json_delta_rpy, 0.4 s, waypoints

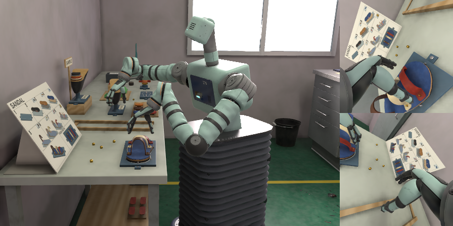R 470 -233 152, 0 0 -100, 95 30 0, 71, tips 13 -3 104, 18 81 105, 3 81 106. L 455 19 77, 11 20 -97, -89 46 -1, 81, tips 12 10 103, 18 -88 105, 3 -89 105. Base. Camera 1001 1307 548, -45 -85 -27, -88 47 1

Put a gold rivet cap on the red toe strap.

{"right": {"position": {"x": 0.1, "y": 0.3, "z": -0.2}, "index": {"index_x": 0.0, "index_y": 0.2, "index_z": 0.0}, "middle": {"middle_x": 0.0, "middle_y": 0.2, "middle_z": 0.0}}, "left": {"position": {"x": 0.6, "y": 0.8, "z": 23.1}, "rotation": {"roll": 0.1, "pitch": 0.0, "yaw": 0.0}, "thumb": {"thumb_x": 0.1, "thumb_y": 0.1, "thumb_z": 0.0}, "index": {"index_x": -0.4, "index_y": -0.2, "index_z": 0.3}, "middle": {"middle_x": 0.1, "middle_y": -0.2, "middle_z": 0.0}}, "base": {"forward": -0.1, "left": 0.0, "turn_left": 0.0}}
